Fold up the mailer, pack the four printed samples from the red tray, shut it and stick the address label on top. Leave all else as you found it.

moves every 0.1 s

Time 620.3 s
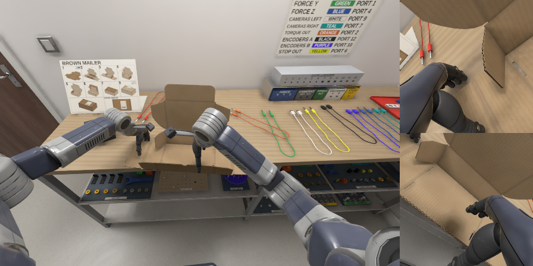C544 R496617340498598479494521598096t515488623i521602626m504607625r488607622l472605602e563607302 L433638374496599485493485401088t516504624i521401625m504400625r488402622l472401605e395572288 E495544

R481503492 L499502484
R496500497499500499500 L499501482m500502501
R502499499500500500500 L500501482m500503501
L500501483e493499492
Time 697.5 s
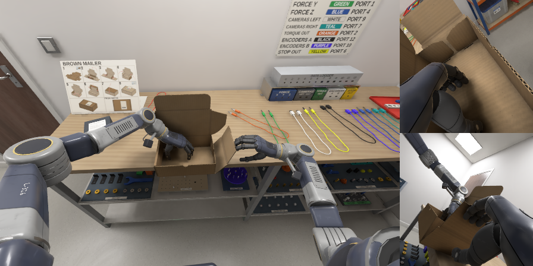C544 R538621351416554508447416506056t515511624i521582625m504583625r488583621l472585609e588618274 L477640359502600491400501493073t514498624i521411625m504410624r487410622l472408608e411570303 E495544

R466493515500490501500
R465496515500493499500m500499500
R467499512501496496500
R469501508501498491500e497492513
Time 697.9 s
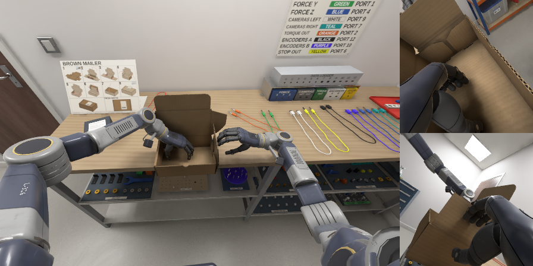C544 R525619356416554498446416500056t515511624i521581625m504583625r488583621l472585609e584613286 L477640359502600491400501493073t514498624i521411625m504410624r487410622l472408608e412570302 E495544

R473502506501500486500i500501501
R477502505501501484500i500502501
R481503505502500483500
R485503507505500483500
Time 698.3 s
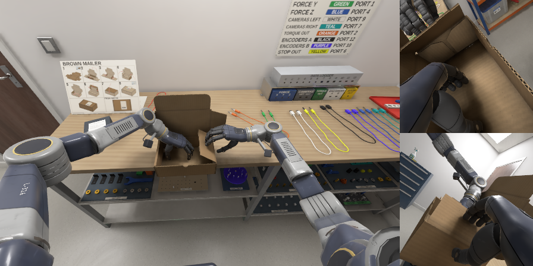C544 R514621359431572498428431497056t515511624i521582626m504582625r488583621l472585609e585609290 L477640359502600491400501493073t514498624i521411625m504410624r487410622l472408608e411570303 E495544

R489504508508500483500
R491504509510499484500
R494503507509499488500i500500499e504488509
R497502503504500494500i500499499
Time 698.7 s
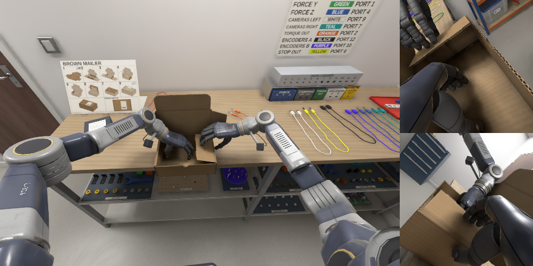C544 R511623362449586508414450488057t515511624i521584626m504582625r488583621l472585609e586604295 L477640359502600491400501493073t514498624i521411625m504410624r487410622l472408608e412570302 E495544

hold
Ri499498500
Ri499497500
R499501501502501498500t500509500i500491500m500492500r500492500l500492500
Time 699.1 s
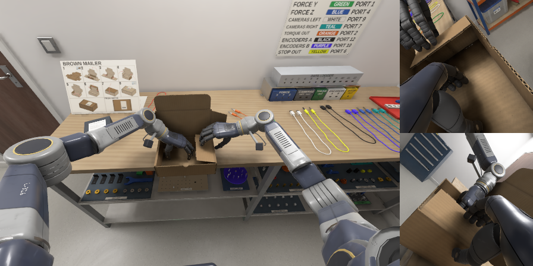C544 R511623363450586509413451488056t515511624i521584625m504582625r488583621l472585609e587604295 L477640359502600491400501493073t514498624i521411625m504410624r487410622l472408608e412570302 E495544

R498503501504501493500t500511500i500487500m500489500r500489500l500489500
R497504500504501490500t500501500i500498500m499500500r500495500l500495500
R496504500505502490500t500505500i500499500m500502500
R496505500505502491500
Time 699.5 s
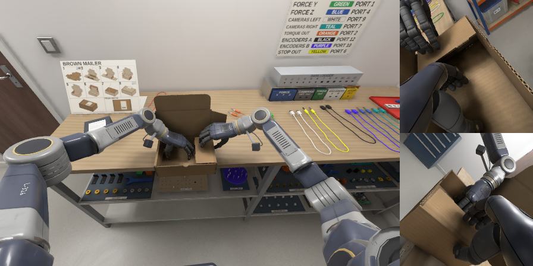C544 R511624363463591516407464488047t515517624i521579625m504578625r488576622l472577610e588602295 L477640359502600491400501493073t514498624i521411625m504410624r487410622l472408608e412570302 E495544

R496505501505502491500t500508499i500496500m500497500r500497500l500498500
R496505501506502491500
R496507501507502492500l500497500
R497508501508502493500t500506499i500496499
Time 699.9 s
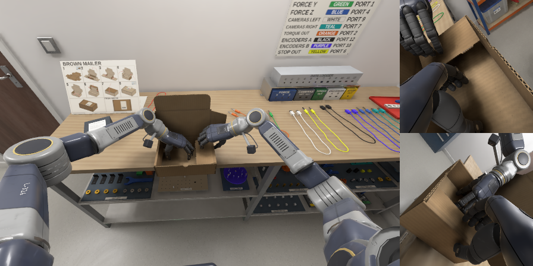C544 R510627364475593526403478488041t516520624i521577625m504575625r488572622l472575610e589601296 L477640359502600491400501493073t514498624i521411625m504410624r487410622l472408608e411570303 E495544

R497508501508502494500i500497500
R497509501508502494500e504500497
R497509501508502494500
R498509501507502495500
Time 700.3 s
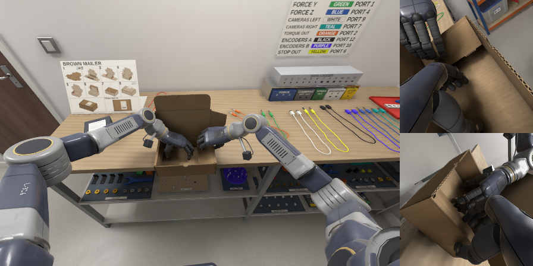C544 R511629365485591538401488489040t516521624i521576625m504575625r488572622l472574610e591601294 L477640360502600491400501493073t514498624i521411625m504410624r487410622l472408608e412570303 E495544

R499509501507502495500 L497511497
R499508501507502495500t500506500i500496500m500497500r500498500l500498500
R499507501506502495500
R500507502506503496500t500506499r500498500l500498500
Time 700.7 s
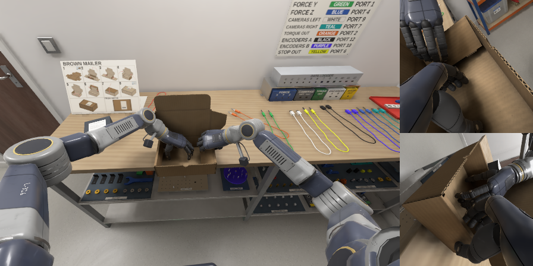C544 R511631365492588548400496492035t515523624i521574625m504573625r488571621l472573610e592602292 L477640359502600491400501493073t514498624i521411625m504410624r487410622l472408608e412570303 E495544

R500508502506503496500t501509498i500495499m500497499r500497500l500497500
R500508502507502497500t501509498i500494499
R500509502507501498500t501509499i500494499m500497499
R500510503507500500500t501509499
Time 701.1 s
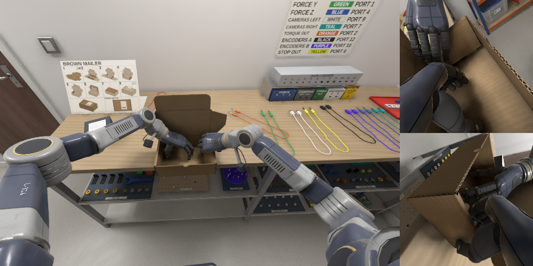C544 R512634366497582557400500494028t515527623i521570625m504570624r488568621l472570610e592605289 L477640360502600491400501493073t514498624i521411625m504410624r487410622l472408608e412570303 E495544

R500510503508500500500t501510498i500495499m500498500r500499500l500499500
R500508502506500500500t501511498m500497500r500498500l500498500
Rt501506499i500497500m500499500
Rt501503500i500500501
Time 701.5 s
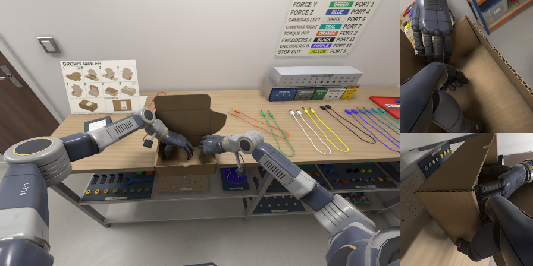C544 R512635367496578563400500494023t515529623i521568624m504567624r488566621l472568610e592608286 L477640360502600491400501493073t514498624i521411625m504410624r487410622l472408608e411570303 E495544

Rt501500501i500501501m500502501
Rt501499501i500501501
R499502501501500500500t501507498i500497499m500499500
R500501501504500500500t502519494i499491498m500496499
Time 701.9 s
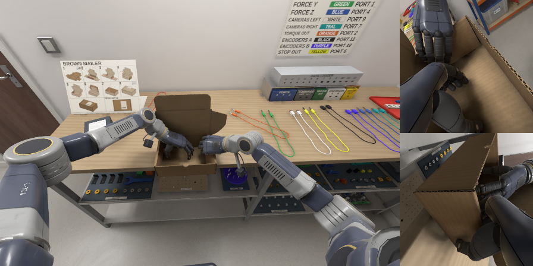C544 R512636367496577564400500494025t516528624i521569625m504568625r488566621l472568610e592608285 L477640359502600491400501493073t514498624i521411625m504410624r487410622l472408608e412570303 E495544

R501500501506500501500t502520493i499490497
R501498502506499501500t502520493i499488497m500495498r500498500l500497500
R501498502506500500500t502520494i500487497m501495499r500497500
R501497502506500500500t501520493i500486496
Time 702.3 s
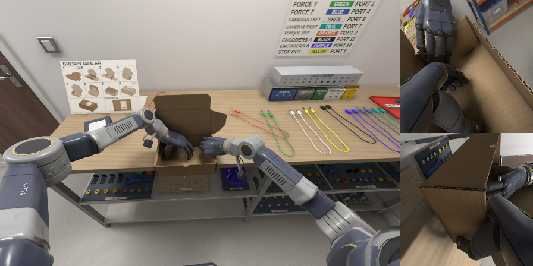C544 R513636368496571570400500494019t517532623i521568625m504565624r488564621l472566610e593610281 L477640359502600491400501493073t514498624i521411625m504410624r487410622l472408608e412570302 E495544

R501497502505500501500t501521493i500485496m500495499r500498500l500498500
R501497503t500522492i499483496m500493498r500498500
Rt500523491i499483495l500498500
R502497502t500524490i499481494m500492497r500498500
